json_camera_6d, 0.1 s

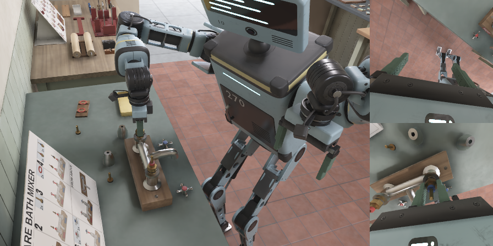R -159 23 1122, -5 79 62, -16 -62 77, 27. L 268 83 741, -5 79 62, -62 -51 60, 110. Base. Camera 850, 5 -79 -62
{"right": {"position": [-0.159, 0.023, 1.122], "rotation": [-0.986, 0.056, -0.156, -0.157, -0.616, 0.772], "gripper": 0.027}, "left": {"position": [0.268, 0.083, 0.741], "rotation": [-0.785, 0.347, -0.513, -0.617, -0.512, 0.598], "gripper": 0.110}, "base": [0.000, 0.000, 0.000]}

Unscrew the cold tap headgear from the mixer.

{"right": {"position": [-0.161, 0.023, 1.121], "rotation": [-0.812, 0.325, -0.484, -0.581, -0.527, 0.620], "gripper": 0.001}, "left": {"position": [0.268, 0.083, 0.741], "rotation": [-0.785, 0.347, -0.512, -0.617, -0.511, 0.599], "gripper": 0.110}, "base": [0.000, 0.000, 0.000]}
